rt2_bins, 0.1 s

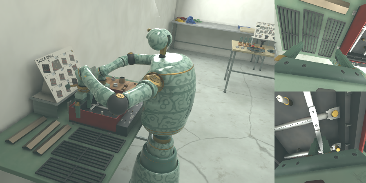R 492 -56 80, 0 -1 -100, 100 0 0, 15. L 383 399 236, -1 0 -100, 0 -100 0, 110. Base. Camera -195 1462 925, 24 -88 -42, -95 -31 10

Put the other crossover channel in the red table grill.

0 128 128 126 128 128 128 255 128 128 128 128 128 128 0 128 128 128
